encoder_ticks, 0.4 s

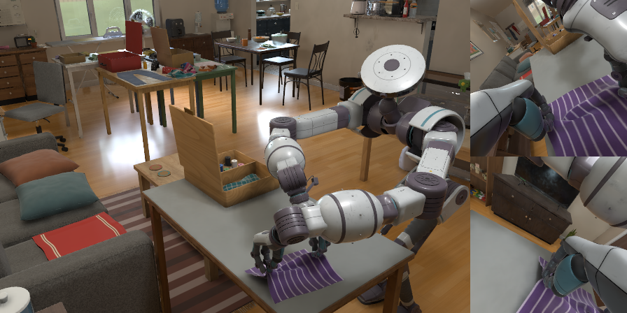R joints 126 0 -89 68 107 -58 -32, 744 339 72, -1 0 -100, -9 100 0, 0, tips 21 54 151, 30 66 154, 7 66 153. L joints 125 41 -86 50 123 -78 -74, 931 353 73, 1 0 -100, -20 98 0, 0, tips 21 -54 150, 30 -67 153, 6 -67 153. Torso joints 261. Base. Camera 1440 1294 915, -36 -84 -40, -91 41 -3
3476,2044,1033,2822,3268,1393,1683,0,21,54,151,30,66,154,7,66,153,3467,2520,1066,2618,3442,1158,1211,0,21,-54,150,30,-67,153,6,-67,153,261,0,0,2048

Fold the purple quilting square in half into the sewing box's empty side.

3481,2049,1044,2824,3276,1376,1668,0,24,64,147,30,56,150,7,64,152,3474,2519,1071,2618,3439,1150,1217,0,23,-62,147,29,-60,150,6,-65,152,261,0,0,2048
